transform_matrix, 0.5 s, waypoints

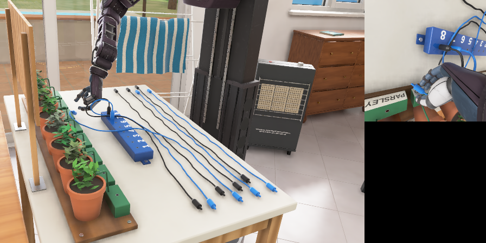R 446 -202 62, 68 -45 -59, -10 73 -68, 19, tips 12 23 105, 20 55 105, 5 55 105, -8 34 55, -18 32 50. Base. Camera 1025 857 536, -66 -63 -40, -72 69 9
matrix: -0.730 -0.104 0.675 0.446 -0.518 0.730 -0.447 -0.202 -0.446 -0.676 -0.587 0.062; gripper: 0.019; thumb: 0.012 0.023 0.105; index: 0.020 0.055 0.105; middle: 0.005 0.055 0.105; ring: -0.008 0.034 0.055; little: -0.018 0.032 0.050
base: 0.000 0.000 0.000

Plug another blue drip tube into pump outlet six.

matrix: -0.728 -0.101 0.679 0.464 -0.514 0.735 -0.443 -0.199 -0.454 -0.671 -0.586 0.036; index: 0.020 0.056 0.105
